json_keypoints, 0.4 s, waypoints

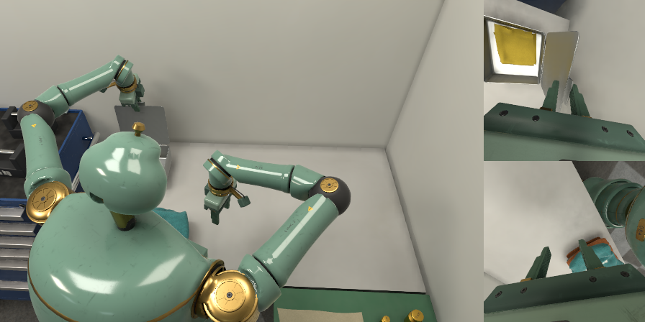R 355 -31 202, -2 5 -100, -100 -3 1, 55. L 589 462 262, 28 15 -95, 86 40 32, 22. Base. Camera -177 -402 1131, 59 33 -74, 48 -88 -1
{"right": {"points": [357.3, -37.2, 321.5, 392.8, -30.2, 201.1, 318.1, -32.6, 202.1]}, "left": {"points": [555.0, 444.0, 375.3, 606.8, 470.2, 268.2, 570.7, 453.3, 254.9]}, "base": [0.0, 0.0, 0.000]}

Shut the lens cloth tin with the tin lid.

{"right": {"points": [356.5, -37.7, 321.1, 392.0, -30.7, 200.7, 317.3, -33.1, 201.8]}, "left": {"points": [534.0, 432.6, 375.7, 583.1, 457.6, 267.4, 550.4, 442.1, 255.7]}, "base": [0.1, 0.2, 0.000]}
